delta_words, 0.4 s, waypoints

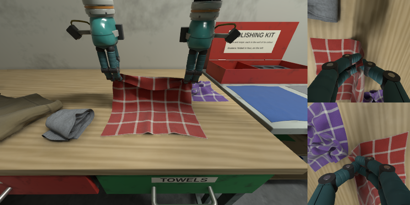R 113 123 326, 2 99 14, -20 14 -97, 0, tips 0 -6 145, 12 1 146, -12 4 147. L -117 117 331, -1 99 15, -4 -15 99, 0, tips 0 7 145, 12 -3 147, -12 -4 146. Base. Head 0 33. Camera 1054, 0 54 84, 100 0 0

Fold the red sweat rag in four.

R down 9 near 11 tipnear 3 ccw 4t500521488i500484492m500481490 L right 1 down 10 near 12 tipnear 3 cw 1t500480488i500517491m500515492 B500500500
